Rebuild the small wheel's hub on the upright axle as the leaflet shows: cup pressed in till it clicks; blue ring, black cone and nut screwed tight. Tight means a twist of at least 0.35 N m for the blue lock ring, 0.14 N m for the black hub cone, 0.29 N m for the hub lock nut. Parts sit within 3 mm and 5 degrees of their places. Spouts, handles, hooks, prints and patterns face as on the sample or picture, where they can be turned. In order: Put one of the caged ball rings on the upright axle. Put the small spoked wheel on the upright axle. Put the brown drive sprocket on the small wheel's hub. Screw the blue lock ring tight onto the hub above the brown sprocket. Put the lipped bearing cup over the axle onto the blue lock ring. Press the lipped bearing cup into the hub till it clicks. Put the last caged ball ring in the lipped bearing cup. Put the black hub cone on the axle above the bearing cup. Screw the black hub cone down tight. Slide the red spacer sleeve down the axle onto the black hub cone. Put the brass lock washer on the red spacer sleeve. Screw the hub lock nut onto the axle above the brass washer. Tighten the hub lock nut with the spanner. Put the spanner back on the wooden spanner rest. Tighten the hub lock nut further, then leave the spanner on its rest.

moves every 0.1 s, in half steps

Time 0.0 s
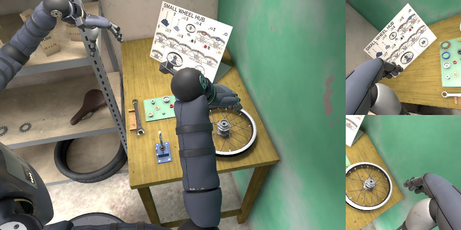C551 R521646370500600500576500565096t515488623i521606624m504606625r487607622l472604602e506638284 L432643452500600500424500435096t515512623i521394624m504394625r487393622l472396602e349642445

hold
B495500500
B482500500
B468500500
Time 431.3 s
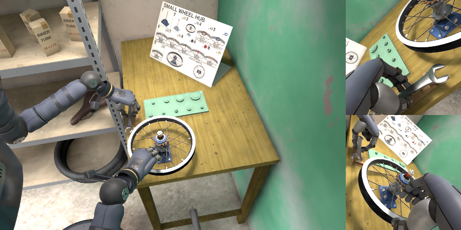C551 R466697359513594532535466587040t515520624i521575625m504574626r488575622l473577609e440673245 L443710427501600500400501493013t515468624i523440626m506440625r490457556l478458551e354674383

L493428504
L501424498500496500500
L506428490500488500500
L511446485500480502500
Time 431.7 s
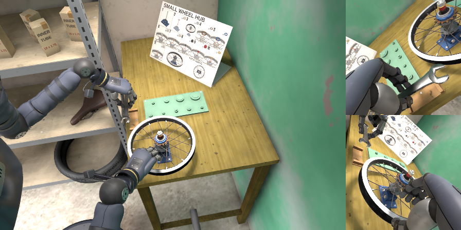C551 R466697359513594532535466587040t515520624i521575625m504574626r488575622l473577609e440673245 L442695427502600500401502489013t515468624i523440626m506440625r490457556l478458551e354673387

L512466483500476502500
L514482480500474500500
L514492480500474500500e523518466
L514496480500474500500
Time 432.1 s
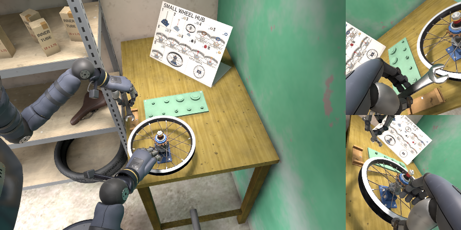C551 R466697359513594532535466587040t515520624i521575625m504574626r488575622l473577609e440673245 L445690423501600501405501470013t515468624i523440626m506440625r490457556l478458551e359676383

L514498480500474500500
L516498480502474500500e519512475
L514496480502472501500e509506488
L514496480502472500500e510504491
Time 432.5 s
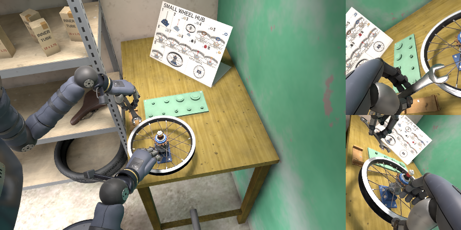C551 R466697359513594532535466587040t515520624i521575625m504574626r488575622l473577609e439673245 L448690419500600502413501451013t515468624i523440626m506440625r490457556l478458551e362678378

L514496480500474500500e514506491
L513496478500474500500e514504497
L514496480500474500500e512502506
L514498480500474500500e512500509
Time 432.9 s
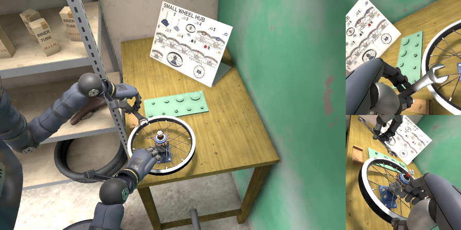C551 R466697359513594532535466587040t515520624i521575625m504574626r488575622l473577609e439673245 L451689414500600502425502434013t515468624i523440626m506440625r490457556l478458551e365679377

L514496480500474502500e521504501
L515496478502476501500e528506496
L520498473500480500500e526504504
L522498470500486500500e524502507
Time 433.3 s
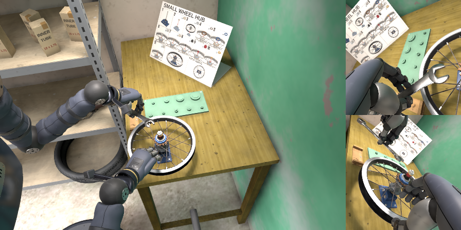C551 R466697359513594532535466587040t515520624i521575625m504574626r488575622l473577609e439673245 L455689409500600503438502421013t515468624i523440626m506440625r490457556l478458551e370680377

L520498473e524502498
L515498478500498500500e519504494
hold
hold
